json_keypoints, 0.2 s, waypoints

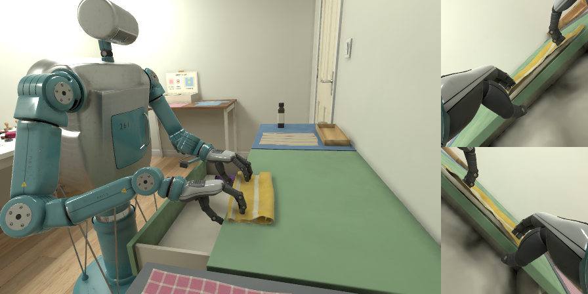R 559 -224 776, 52 10 -85, 83 17 53, 49, tips 15 16 124, 21 80 125, 4 81 125. L 553 -32 778, 53 -10 -84, -83 16 -54, 44, tips 15 -19 124, 21 -77 125, 4 -78 125. Base. Camera 685 -751 1132, -24 92 -30, 97 24 -6
{"right": {"points": [496.1, -235.2, 877.9, 530.3, -229.5, 757.9, 587.8, -217.7, 794.9], "thumb": [15.3, 16.1, 124.1], "index": [21.3, 80.0, 125.3], "middle": [3.9, 80.9, 125.0]}, "left": {"points": [489.8, -20.1, 879.3, 526.6, -27.3, 761.0, 579.4, -37.6, 795.2], "thumb": [15.0, -18.6, 124.3], "index": [21.2, -76.9, 125.3], "middle": [4.0, -77.8, 125.0]}, "base": [0.0, 0.0, 0.000]}

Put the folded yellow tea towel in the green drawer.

{"right": {"points": [495.0, -234.2, 877.5, 531.0, -227.9, 759.2, 582.5, -217.4, 791.5], "thumb": [15.3, 20.0, 124.1], "index": [21.3, 75.0, 125.3], "middle": [4.0, 76.9, 124.9]}, "left": {"points": [489.7, -20.7, 879.7, 528.7, -28.4, 763.0, 575.4, -37.6, 792.8], "thumb": [15.0, -22.5, 124.3], "index": [21.2, -72.0, 125.3], "middle": [4.1, -74.1, 124.9]}, "base": [0.1, -0.1, 0.000]}
